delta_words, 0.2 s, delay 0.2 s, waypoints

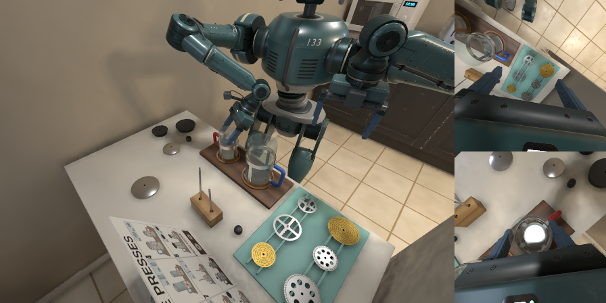R -4 494 619, -55 82 -13, -23 0 97, 74. L 286 315 427, 0 100 0, 88 0 -47, 110. Base. Camera 1424, 0 68 73, 100 0 0

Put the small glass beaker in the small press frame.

R left 1 down 2 cw 1 open 16 L left 1 down 1 cw 1 B500500500
